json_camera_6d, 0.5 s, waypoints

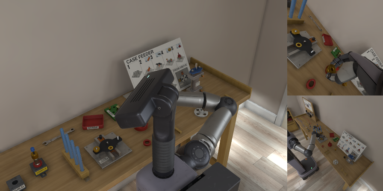R -20 109 1386, 3 80 60, -64 -45 63, 23, tips 13 21 104, 21 56 105, 5 57 105, -8 36 47. Base. Camera 1079, -3 -80 -60
{"arm": {"position": [-0.020, 0.109, 1.386], "rotation": [-0.770, 0.401, -0.496, -0.637, -0.446, 0.628], "gripper": 0.023, "thumb": [0.013, 0.021, 0.104], "index": [0.021, 0.056, 0.105], "middle": [0.005, 0.057, 0.105], "ring": [-0.008, 0.036, 0.047]}, "base": [0.000, 0.000, 0.000]}

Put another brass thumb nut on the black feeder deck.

{"arm": {"position": [-0.019, 0.108, 1.386], "rotation": [-0.770, 0.399, -0.498, -0.637, -0.446, 0.628], "gripper": 0.008, "thumb": [0.014, 0.032, 0.102], "index": [0.020, 0.050, 0.104], "middle": [0.005, 0.051, 0.103], "ring": [-0.008, 0.036, 0.047]}, "base": [-0.001, 0.023, 0.000]}
